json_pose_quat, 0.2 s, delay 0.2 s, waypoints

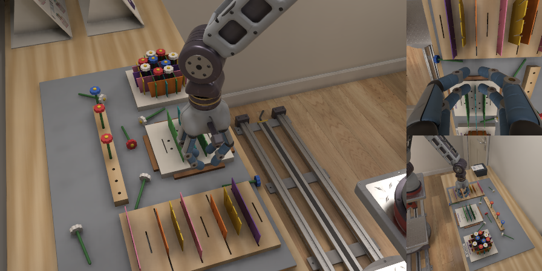R 659 -258 112, -1 -1 -100, 100 -1 -1, 13, tips 18 -15 146, 18 15 146, -18 15 146, -18 -15 146. Base. Camera 862 333 777, -23 -68 -70, -95 32 0
{"arm": {"position": [0.659, -0.258, 0.112], "rotation": [0.001, -0.711, -0.703, 0.006], "gripper": 0.013, "thumb": [0.018, -0.015, 0.146], "index": [0.018, 0.015, 0.146], "middle": [-0.018, 0.015, 0.146], "ring": [-0.018, -0.015, 0.146]}, "base": [0.000, 0.000, 0.000]}

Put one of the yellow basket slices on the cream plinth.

{"arm": {"position": [0.638, -0.162, 0.107], "rotation": [0.005, -0.711, -0.703, 0.005], "thumb": [0.018, -0.014, 0.146], "index": [0.018, 0.014, 0.146], "middle": [-0.018, 0.014, 0.146], "ring": [-0.018, -0.014, 0.147]}, "base": [0.000, 0.001, 0.000]}
